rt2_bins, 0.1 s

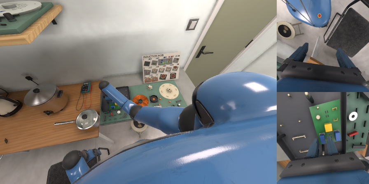R 582 -2 872, -1 0 -100, -95 31 0, 30. L 221 248 861, 0 0 -100, -20 98 0, 94. Base. Camera 95 -32 1620, 51 -26 -82, -45 -89 0

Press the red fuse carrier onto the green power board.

0 122 131 132 127 130 107 196 128 128 128 128 128 128 0 128 128 128
